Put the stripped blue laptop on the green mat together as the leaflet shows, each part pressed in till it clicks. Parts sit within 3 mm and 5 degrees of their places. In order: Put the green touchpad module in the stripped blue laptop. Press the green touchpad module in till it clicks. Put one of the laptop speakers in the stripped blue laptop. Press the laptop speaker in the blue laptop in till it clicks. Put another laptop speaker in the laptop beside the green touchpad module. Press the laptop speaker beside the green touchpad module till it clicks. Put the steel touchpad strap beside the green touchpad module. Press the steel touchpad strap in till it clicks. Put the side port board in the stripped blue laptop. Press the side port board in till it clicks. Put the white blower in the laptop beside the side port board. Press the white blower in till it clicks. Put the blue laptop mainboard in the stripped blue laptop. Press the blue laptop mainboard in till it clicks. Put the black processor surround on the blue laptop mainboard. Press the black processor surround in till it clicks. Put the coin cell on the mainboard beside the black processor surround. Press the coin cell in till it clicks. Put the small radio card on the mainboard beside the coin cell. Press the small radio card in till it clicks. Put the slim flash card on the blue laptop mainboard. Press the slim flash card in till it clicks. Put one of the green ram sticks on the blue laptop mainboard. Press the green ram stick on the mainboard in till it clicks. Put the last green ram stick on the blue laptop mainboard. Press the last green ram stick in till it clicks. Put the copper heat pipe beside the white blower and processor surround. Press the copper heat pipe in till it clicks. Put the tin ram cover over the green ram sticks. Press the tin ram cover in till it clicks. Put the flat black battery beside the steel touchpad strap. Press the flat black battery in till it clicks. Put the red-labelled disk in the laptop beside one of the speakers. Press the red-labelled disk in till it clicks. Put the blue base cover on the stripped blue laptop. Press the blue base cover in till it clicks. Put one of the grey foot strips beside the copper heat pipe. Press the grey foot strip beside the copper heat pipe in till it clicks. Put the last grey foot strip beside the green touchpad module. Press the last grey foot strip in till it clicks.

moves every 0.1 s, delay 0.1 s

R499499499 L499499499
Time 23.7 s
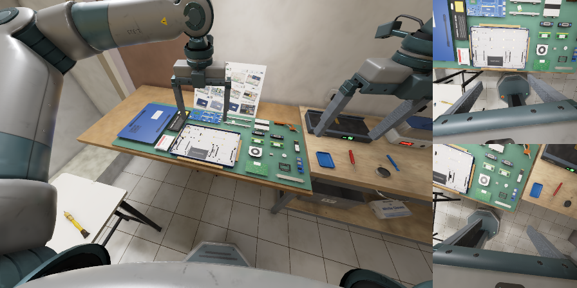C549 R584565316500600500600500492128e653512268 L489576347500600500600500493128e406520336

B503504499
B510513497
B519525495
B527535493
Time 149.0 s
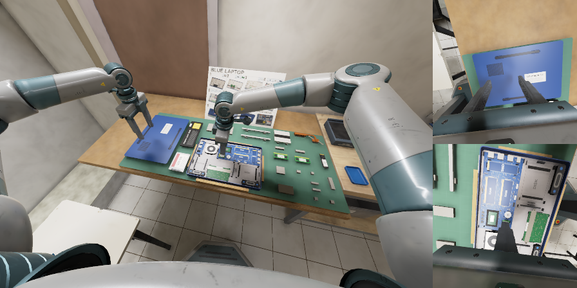C550 R509634354500600500478500402000e586542332 L416620374500600499522501598076e361546309

R557474494e553483480
R564486496500500500510e556492477
R568495496500500500509e556496474
R569498496500500500513
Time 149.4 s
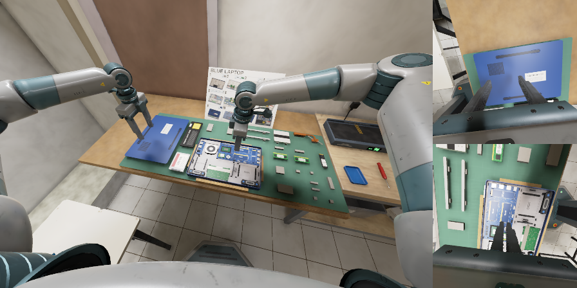C549 R529626353500600501479501402008e606535325 L415620375500600500522500598076e360546310

R570499495
R570499494499500500513
R570499494
R570500495500500499512
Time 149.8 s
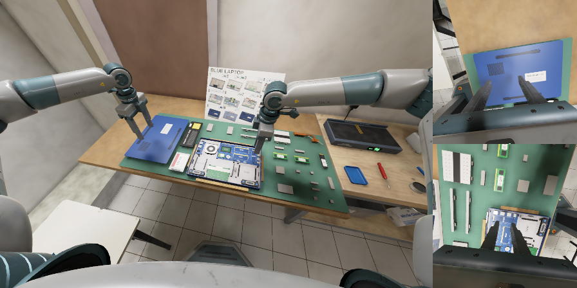C549 R548625352499600501479500402032e621535317 L415620375500600500522500598076e360546309

R570500495500500499500e545503461
R569500495500500499512e542502460
R569499495e538502460
R569500495500500500512e536504459
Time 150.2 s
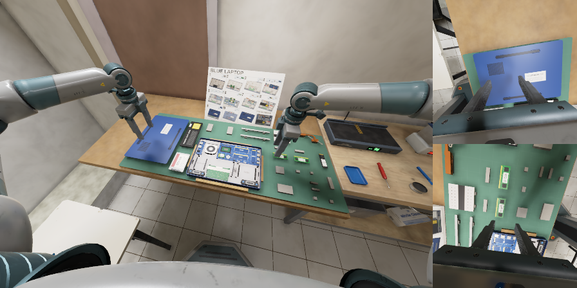C549 R574626351500600500479500402056e639536300 L415620375500600500522500598076e360546310

R569500495e533506459
R570500495500500500512e530504459
R570500495
R569499496500500499512
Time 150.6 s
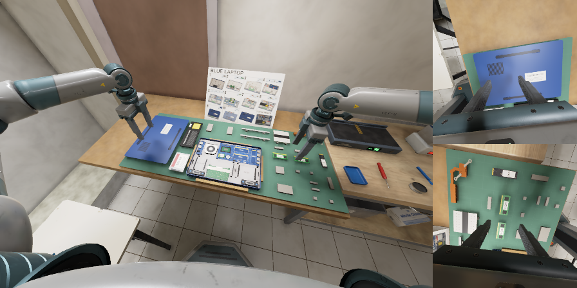C549 R596626350499600500479500402080e650538286 L415620375500600500522500598076e360546310

R567500496
R565502496
R560506495
R552510496
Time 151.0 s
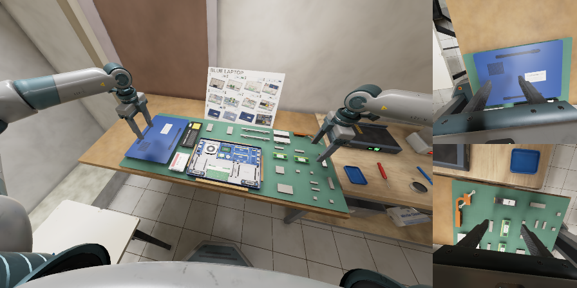C549 R615626349499600500479500402092e655540277 L415620375500600500522500598076e360546310

R539516496
R525520498e502505496
R513521498
R505518499
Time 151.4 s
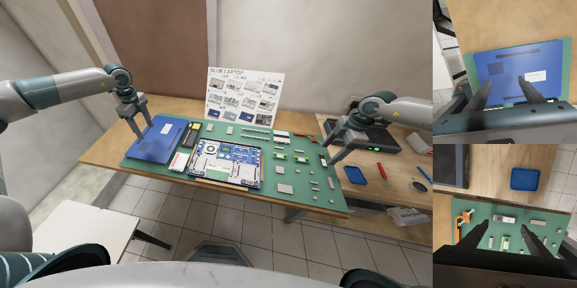C549 R627632348499600500479500402092e658542271 L415620375500600500522500598076e360546310

R501512499
R500506499
hold
hold
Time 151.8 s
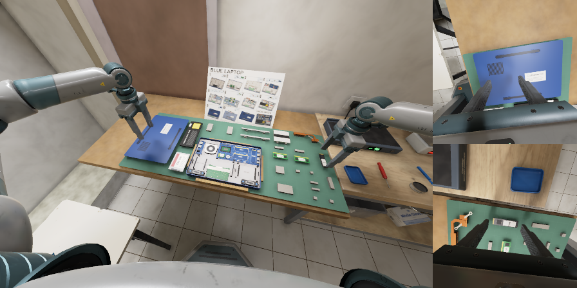C549 R628635348500600500479500402092e658543272 L415620375500600500522500598076e360546310

hold
hold
hold
R499499499
R498499500
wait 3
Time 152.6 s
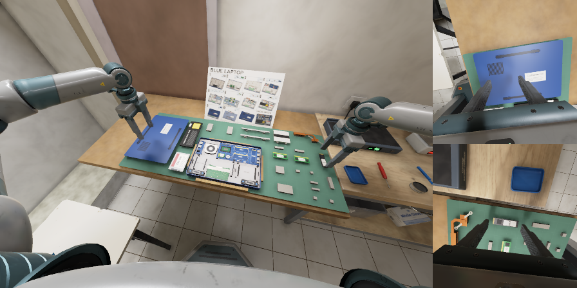C549 R628635348500600500479500402092e658543272 L415620375500600500522500598076e360546310

hold
R500506498
R500513498
R500516498
R500515498
